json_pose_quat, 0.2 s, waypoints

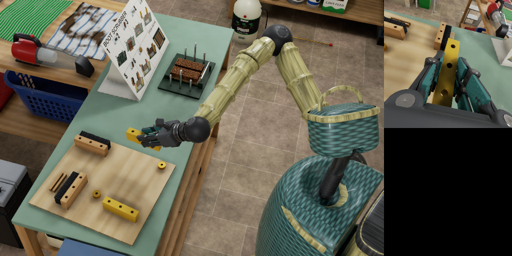R 668 102 147, 78 23 -59, 28 -96 0, 25. Camera -99 867 1417, 40 -53 -75, -76 -64 5
{"arm": {"position": [0.668, 0.102, 0.147], "rotation": [0.065, -0.881, -0.129, -0.451], "gripper": 0.025}}

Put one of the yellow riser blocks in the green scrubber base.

{"arm": {"position": [0.688, 0.052, 0.152], "rotation": [0.065, -0.881, -0.130, -0.451], "gripper": 0.000}}
